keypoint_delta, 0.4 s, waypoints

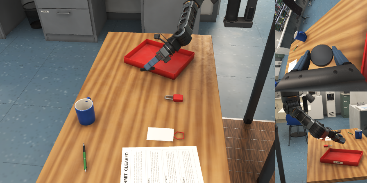R 18 766 1112, -78 55 -30, 6 55 83, 71. Camera 872, -3 64 77, 100 4 0

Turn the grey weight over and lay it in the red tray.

R491487534453478587522517497
